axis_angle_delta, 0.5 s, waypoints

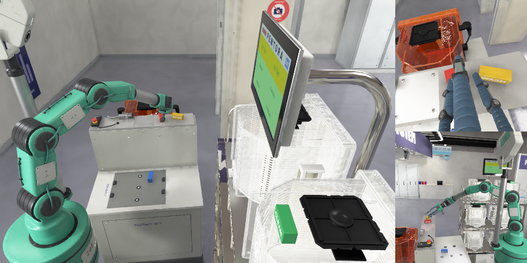R 411 908 81, -14 80 -58, 81 43 40, 51. Camera 696 -787 988, -3 84 -54, 100 3 -1

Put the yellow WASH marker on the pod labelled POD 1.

position: 1.4 1.0 -0.2; rotation: -0.43 0.03 -0.90 33.2
